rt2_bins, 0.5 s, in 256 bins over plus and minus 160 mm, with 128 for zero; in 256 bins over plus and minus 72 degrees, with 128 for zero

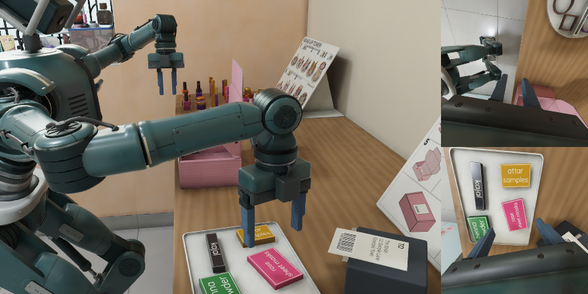R 522 -456 885, 0 0 -100, 93 38 0, 86. L 333 257 969, -2 -17 -98, 100 -9 0, 30. Base. Camera 386 -1012 1259, 8 93 -36, 99 -10 -3

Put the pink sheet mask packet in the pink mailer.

0 129 130 83 128 128 128 82 128 128 128 128 128 128 185 128 128 128
